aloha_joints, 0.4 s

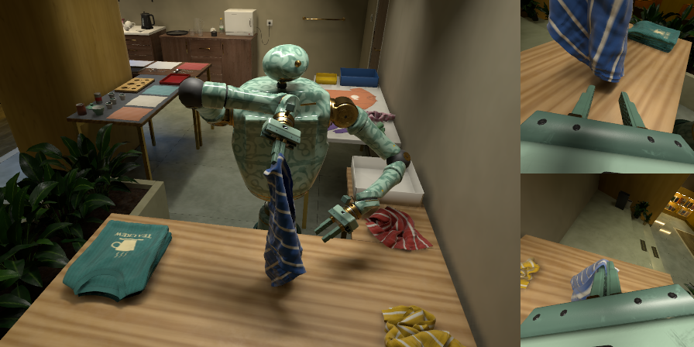R joints 126 12 -96 117 105 -127 125, 468 -29 1311, 87 -16 -46, 8 -89 45, 2. L joints 6 54 -32 119 96 -37 -47, 383 143 963, 38 -81 -46, -92 -36 -13, 44. Torso joints 415. Base. Camera 1362 -62 1801, -86 -1 -51, -1 100 0
[0.104, 0.941, -0.564, 2.069, 1.669, -0.646, -0.816, 0.40, 2.192, 0.216, -1.678, 2.050, 1.841, -2.217, 2.187, 0.02, 0.415, 0.000, 0.000, 0.000]

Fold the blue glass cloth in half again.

[0.328, 0.931, -0.677, 2.053, 1.624, -0.911, -0.632, 0.38, 2.124, 0.258, -1.642, 2.083, 1.827, -2.238, 1.941, 0.00, 0.414, 0.000, 0.000, 0.000]
